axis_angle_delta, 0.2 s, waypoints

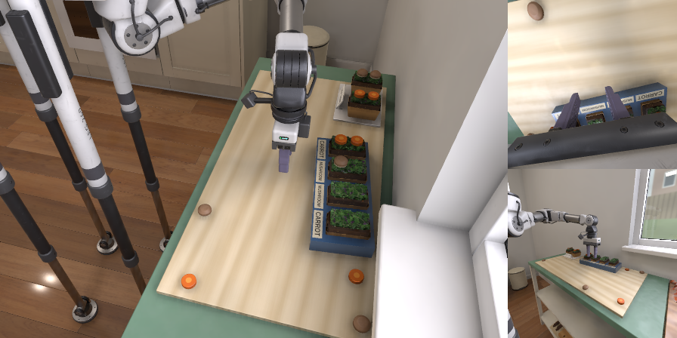R 591 -210 934, 1 0 -100, 15 99 0, 45. Base. Camera 547 -847 1545, -3 70 -71, 100 4 0

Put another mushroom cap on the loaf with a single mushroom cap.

position: -9.1 -2.9 -0.1; rotation: 0.01 0.15 0.99 2.8
base: 0.0 -0.1 0.0
